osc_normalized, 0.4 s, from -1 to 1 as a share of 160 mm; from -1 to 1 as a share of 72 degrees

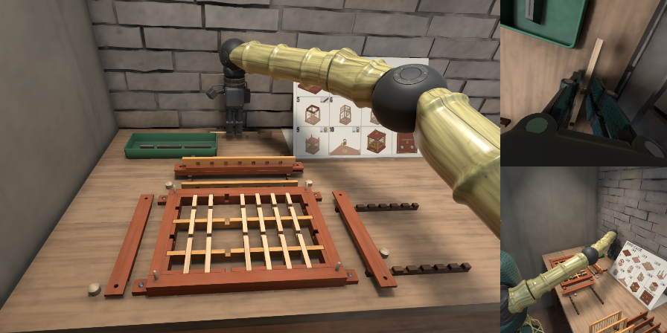R 1002 15 34, 0 0 -100, 99 -12 0, 22. Camera 190 154 450, 80 -20 -57, -21 -98 4

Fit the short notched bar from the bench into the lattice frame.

[0.001, 0.000, -0.057, 0.000, 0.000, 0.000, 0.61]
